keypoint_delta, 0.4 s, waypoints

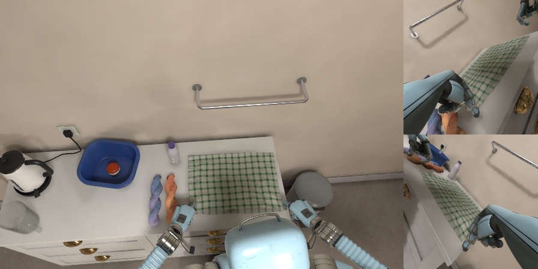R 367 1340 388, -2 100 2, -49 -3 87, 13, tips 17 63 127, 16 115 127, 7 70 82, -9 63 72, -21 61 63. L -76 1340 375, 2 100 3, -36 3 -93, 15, tips 17 -61 127, 16 -115 128, 7 -71 82, -9 -63 71, -21 -61 63. Camera 2232, -2 86 52, 100 2 0

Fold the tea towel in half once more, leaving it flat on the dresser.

R491470567503500505503502487t499505499i500494500m500499497r500500498l501500498 L572470521495500507497502485t499496499i500507500m500502498r500500499l501500498
